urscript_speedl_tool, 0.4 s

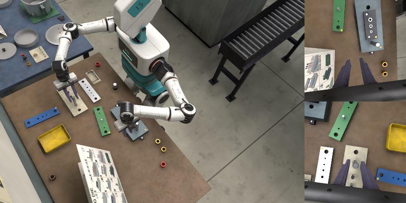R -400 1350 815, 15 97 -20, -79 0 -61, 34. L -48 1270 558, 0 100 0, 80 0 60, 29. Base. Camera 1453, 6 86 51, 100 -7 0

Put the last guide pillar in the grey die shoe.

speedl(in_tool([0.000, 0.001, 0.003, 0.00, 0.00, 0.00]), a=5) # right
rq_move(240) # right
speedl(in_tool([0.000, 0.000, 0.000, 0.00, 0.00, 0.00]), a=5) # left
rq_move(197) # left
set_base([0.000, 0.000, 0.000])
